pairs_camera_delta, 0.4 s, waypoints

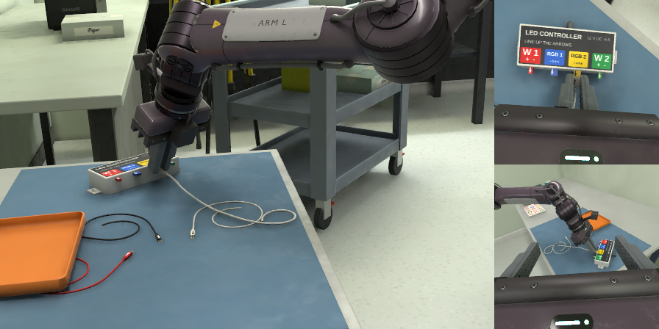R -4 -320 1195, -38 56 -74, -91 -7 42, 110. L -141 -2 1096, -28 71 64, 76 -25 61, 9. Camera 400, -4 -94 -34

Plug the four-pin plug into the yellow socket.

R: position x=+0 y=+0 z=+1 | L: position x=+0 y=-1 z=+0 rotation rx=+1.0 ry=-0.3 rz=+0.8 grip=-8
